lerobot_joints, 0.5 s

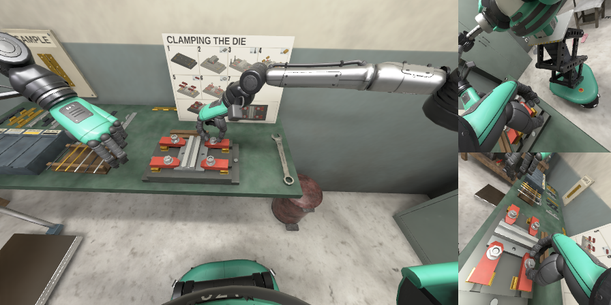R joints 108 36 -105 100 102 -43 -10, 499 8 84, 1 0 -100, 35 94 1, 26, tips 15 27 125, 23 67 125, 7 68 125, -10 40 66, -21 39 59. L joints 108 71 -97 104 131 -91 -89, 396 250 132, 1 -1 -100, 55 84 0, 26, tips 15 -26 125, 24 -67 125, 6 -68 125, -10 -40 66, -21 -40 59. Torso joints 230. Base. Camera 144 -8 426, 64 -7 -76, -9 -100 1
{"right_j1.pos": 108.3, "right_j2.pos": 36.1, "right_j3.pos": -105.1, "right_j4.pos": 100.5, "right_j5.pos": 102.3, "right_j6.pos": -42.7, "right_j7.pos": -9.9, "right_grip.pos": 27, "right_thumb_x.pos": 15.4, "right_thumb_y.pos": 26.6, "right_thumb_z.pos": 124.7, "right_index_x.pos": 23.1, "right_index_y.pos": 66.7, "right_index_z.pos": 125.1, "right_middle_x.pos": 6.6, "right_middle_y.pos": 67.6, "right_middle_z.pos": 125.1, "right_ring_x.pos": -9.6, "right_ring_y.pos": 39.9, "right_ring_z.pos": 65.9, "right_little_x.pos": -21.4, "right_little_y.pos": 39.3, "right_little_z.pos": 59.2, "left_j1.pos": 108.1, "left_j2.pos": 70.6, "left_j3.pos": -96.7, "left_j4.pos": 104.2, "left_j5.pos": 131.0, "left_j6.pos": -90.8, "left_j7.pos": -88.9, "left_grip.pos": 27, "left_thumb_x.pos": 15.3, "left_thumb_y.pos": -26.5, "left_thumb_z.pos": 124.7, "left_index_x.pos": 24.0, "left_index_y.pos": -67.1, "left_index_z.pos": 125.2, "left_middle_x.pos": 6.4, "left_middle_y.pos": -67.5, "left_middle_z.pos": 124.9, "left_ring_x.pos": -9.8, "left_ring_y.pos": -40.2, "left_ring_z.pos": 65.8, "left_little_x.pos": -21.0, "left_little_y.pos": -39.6, "left_little_z.pos": 58.9, "t1.pos": 229.7, "forward.pos": 0.0, "left.pos": 0.0, "turn_left.pos": 0.0}

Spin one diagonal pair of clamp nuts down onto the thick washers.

{"right_j1.pos": 98.0, "right_j2.pos": 33.9, "right_j3.pos": -93.0, "right_j4.pos": 91.6, "right_j5.pos": 111.4, "right_j6.pos": -55.6, "right_j7.pos": -37.5, "right_grip.pos": 16, "right_thumb_x.pos": 15.4, "right_thumb_y.pos": 32.6, "right_thumb_z.pos": 123.8, "right_index_x.pos": 24.1, "right_index_y.pos": 62.7, "right_index_z.pos": 125.1, "right_middle_x.pos": 6.6, "right_middle_y.pos": 62.6, "right_middle_z.pos": 125.1, "right_ring_x.pos": -9.6, "right_ring_y.pos": 40.4, "right_ring_z.pos": 66.1, "right_little_x.pos": -21.1, "right_little_y.pos": 38.7, "right_little_z.pos": 58.5, "left_j1.pos": 108.0, "left_j2.pos": 70.5, "left_j3.pos": -96.8, "left_j4.pos": 104.0, "left_j5.pos": 131.0, "left_j6.pos": -90.7, "left_j7.pos": -89.0, "left_grip.pos": 26, "left_thumb_x.pos": 15.8, "left_thumb_y.pos": -26.9, "left_thumb_z.pos": 124.6, "left_index_x.pos": 24.0, "left_index_y.pos": -67.2, "left_index_z.pos": 125.9, "left_middle_x.pos": 6.5, "left_middle_y.pos": -67.1, "left_middle_z.pos": 125.1, "left_ring_x.pos": -9.8, "left_ring_y.pos": -40.2, "left_ring_z.pos": 65.8, "left_little_x.pos": -20.7, "left_little_y.pos": -39.6, "left_little_z.pos": 59.1, "t1.pos": 230.0, "forward.pos": 0.0, "left.pos": 0.1, "turn_left.pos": 0.0}
